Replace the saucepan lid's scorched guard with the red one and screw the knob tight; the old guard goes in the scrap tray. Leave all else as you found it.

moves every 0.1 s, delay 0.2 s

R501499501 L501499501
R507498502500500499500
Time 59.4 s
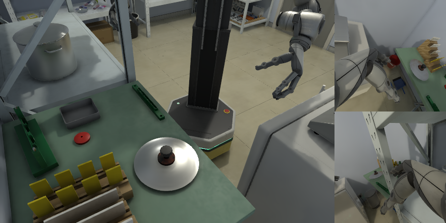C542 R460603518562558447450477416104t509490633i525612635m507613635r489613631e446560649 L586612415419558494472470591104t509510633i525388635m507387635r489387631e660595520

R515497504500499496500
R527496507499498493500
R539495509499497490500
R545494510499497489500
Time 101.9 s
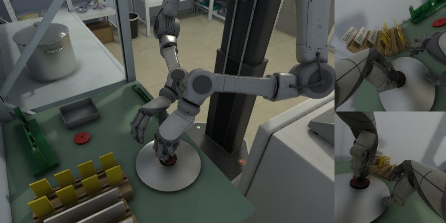C542 R486648383483581444427452452062t512512634i525590636m506589635r489590631e501605508 L501642364499600500554500584028t514477634i525431636m506434635r489454560e602602400

L498500505t502474493
Lt502476493i498516495m500511495
Rt499494500 L499501504500500500500t502476493
Lt502476494
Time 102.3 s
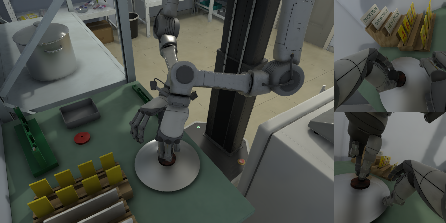C542 R486648383483581444427452451061t512512635i525590636m506589635r489590631e501605508 L501642365500600499525501597028t514475634i525430636m506433635r489454560e593605408

L498500504t501482495i498512496m500508496
Rt499494499 L499499504500502500500t500494499i499504499m500503499
L499499504500505500500t500501500i500501500m500501500
L499499503501513500500i500501500m500501500
L499498503501522500500t500501500i500501500m500500499
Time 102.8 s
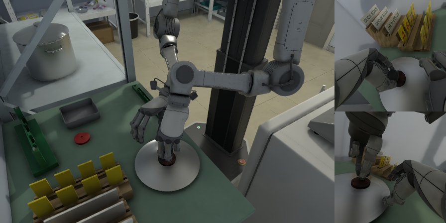C542 R486648383483581444427452451062t512512634i525590636m506589635r489590631e501605508 L501642365500600499527501596029t514475634i526428636m506431635r489454560e594605408

L499494503500535500500t500501500i500500499m500500499e530483467
L499490503500547500500t499503500i500498499m500499499e537472451
L500488502501555500500t499506500i499493499m501493499r500501503e537459439
L501489502501558500500t499507500i500490499m501488499r500502506e529448433
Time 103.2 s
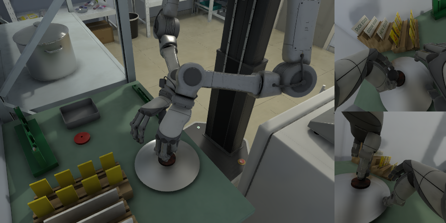C542 R486648383483581444427452452062t512512634i525590636m506589635r489590631e502605508 L500641365500600499561501579033t514477634i526426636m505428636r489454560e605599395

L500492502501559500500t499504500i500493500r500503507
L500496502502558500500t500501500i500498500m501496500r500501506
Rt499495501 L500497500502555500500t500498500r500500505
L501497499502552500500e470439454
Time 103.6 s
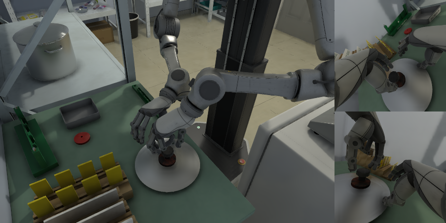C542 R487648382483581444427452452061t512512634i525590636m506589635r489590631e502605508 L500638366501600498600499507050t513483634i526417635m506417635r489457567e611575367

L501497499501551500500t500498500r500500502
Rt499494500 L500497502501553500500
L499497503502555500500
Rt499493500 L499497503502557499500
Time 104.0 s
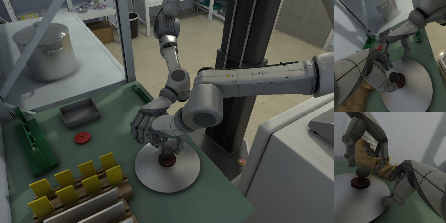C542 R487648382483581444427452452060t512514634i525590636m506589635r489590631e502605508 L501638365500600498570498428047t513481634i525418635m507417635r489456571e597556353

Rt499492500 L500497503501559499500
L500498503500560499500
L500498502500559499500
Rt499491499 L501498502500559498500
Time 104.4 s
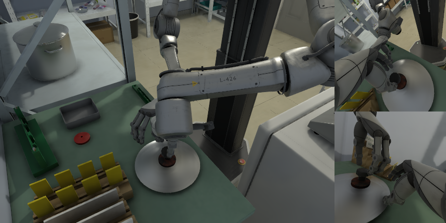C542 R486648382483581444427452452060t513514634i525590636m506589635r489590631e502605508 L501637366499600499504499400047t513481634i525418635m507417635r489456571e575555354

L501501502500556498500e454495512
L500505502499551498500
Rt499491500 L501508501499541499500
L501510501499529499500
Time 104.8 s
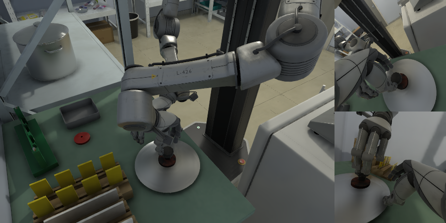C542 R486648382483581444427452452060t513513634i525590636m506589635r489590631e502605508 L501638366499600500429500429047t513481634i525418635m507417635r489456571e558554359

L501508501499517499500
hold
hold
L500499501500500500500
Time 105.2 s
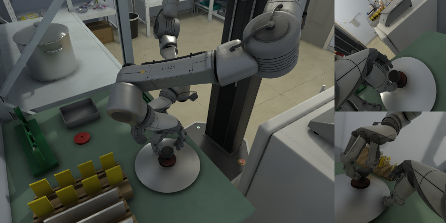C542 R486648382483581444427451452061t512513634i525590636m506589635r489590631e502605508 L501642366500600500408500460047t513481634i525418635m507417635r489456571e554555361

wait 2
L500499501t500497500i500503500m500503500
L501500500t501496500i500505500m500504500
Lt501496500m500504500
Lt501496500i500505500m500504500
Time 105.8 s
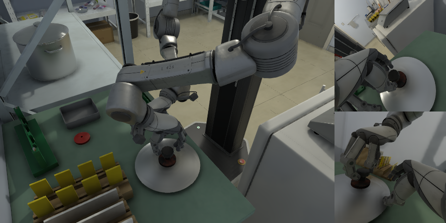C542 R486648382483581444427452452061t512513634i525590636m506589635r489590631e502605508 L501642366500600500408500460042t514479634i525421635m507420635r489456571e554555361

Lt500501500i500505500m500504500
Li500505500m500504500
Li500505500m500504500
Li500505500m500504500
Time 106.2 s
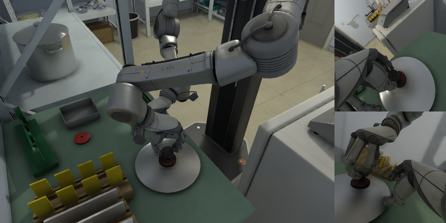C542 R486648382483581444427452452061t512513634i525590636m506589635r489590631e502605508 L501642366500600500408500460036t514479634i525427635m507425635r489456571e554555361

L500499501500497500500i500505500m500504500
L499500501500493500500i500499500m500504501
L499500501500484500500m500504500
L500500501500474500500m500505500
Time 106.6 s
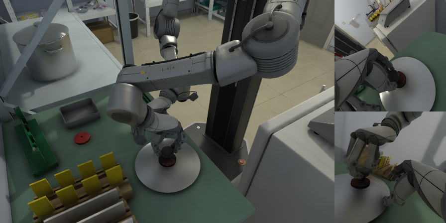C542 R486648382483581444427452452061t512513634i525590636m506589635r489590631e502605508 L501642366500600500410500456033t514479634i526429636m507430635r489456571e554555361

L500500501500462501500t500495500i500504499m500502499
L500500501500452501500t501485497i499508498m499506497r500500498e525503492
L500499501500445500500t502476494i498512496m499510495r500500497
L500499500500441500500t502473493i498512496m499511495r500500497
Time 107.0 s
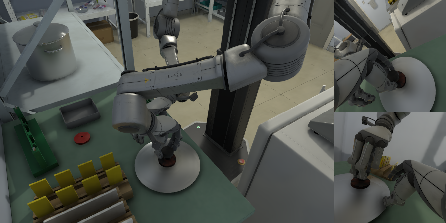C542 R486648382483581444427452452061t512513634i525590636m506589635r489590631e502605508 L501643366500600499445499417030t514478634i526430635m507433635r489456571e561557359

L500499500500440501500t502473493i498513496m500511495r500500497
L501499500500441501500t502474494m500511496r500500497e557503492
L501499501500445501500t502474493r500500497
L501499501500449502500t502474493r500499497
